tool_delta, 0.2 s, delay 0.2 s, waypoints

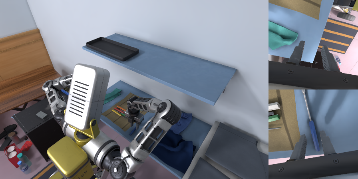R -19 839 665, 0 100 0, 83 0 -56, 33. L -303 762 840, 0 100 -1, -62 0 -78, 41. Base. Camera 873, -2 63 78, 100 3 0

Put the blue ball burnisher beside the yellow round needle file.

R499501505500500502496 L500500500 B500500500
